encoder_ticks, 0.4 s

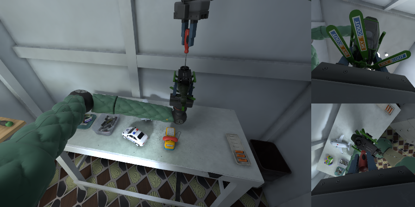R joints 117 29 -89 103 115 -102 -61, 675 -21 560, -1 -6 -100, -69 -72 5, 22. L joints 73 26 -99 106 -110 -102 96, 651 -29 396, 0 1 100, -1 100 -1, 57. Torso joints 664. Base. Head 9 39. Camera 150 14 683, 76 13 -64, 16 -99 0
3375,2382,1040,3217,3357,886,1358,22,2875,2346,917,3252,792,887,3145,57,664,0,0,2048,2155,2492

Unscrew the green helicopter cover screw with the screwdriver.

3311,2375,1116,3216,3322,834,791,0,2877,2346,917,3252,791,887,3144,47,665,0,0,2048,2155,2491
